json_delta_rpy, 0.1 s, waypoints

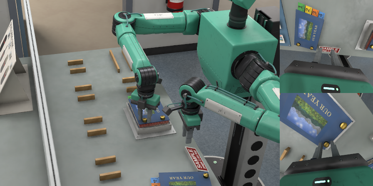R 476 108 73, -1 0 -100, -75 66 1, 28. L 394 358 160, 0 0 -100, -8 -100 0, 30. Base. Camera 924 1451 1170, -25 -79 -57, -96 28 3

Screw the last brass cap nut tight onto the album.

{"right": {"position": {"x": 0.3, "y": -1.3, "z": -0.6}, "rotation": {"roll": 0.4, "pitch": -0.1, "yaw": 15.0}, "grip": 0.00}, "left": {"position": {"x": 0.7, "y": -0.8, "z": -0.4}, "rotation": {"roll": 0.3, "pitch": -0.1, "yaw": -0.2}}, "base": {"forward": 0.1, "left": 0.7, "turn_left": 0.0}}
